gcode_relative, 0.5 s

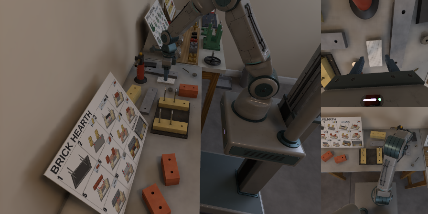R 485 -195 51, -1 0 -100, 0 -100 0, 62. Base. Camera 397 753 683, 8 -73 -68, -98 -17 6

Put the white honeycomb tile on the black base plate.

G91 G1 X0.1 Y-0.7 Z-8.5
